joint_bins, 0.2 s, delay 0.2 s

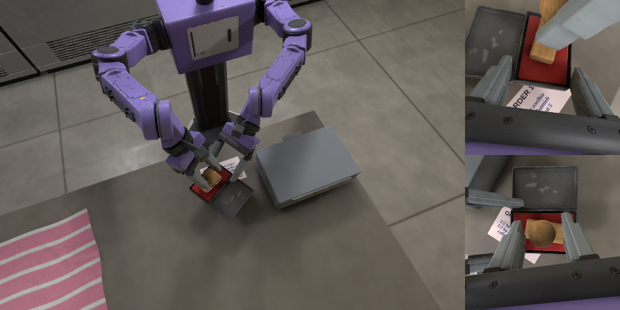R joints 119 29 75 50 93 92 -47, 695 -202 121, 38 33 -86, 66 -75 0, 48. L joints 106 0 86 50 100 54 -27, 667 -159 74, 40 -67 -62, -86 -51 0, 75. Torso joints 746. Camera 977 -235 768, -43 15 -89, 35 93 -2

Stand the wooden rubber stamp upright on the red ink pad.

139 142 126 144 126 135 128 130 128 128 128 127 128 128 128 177 128
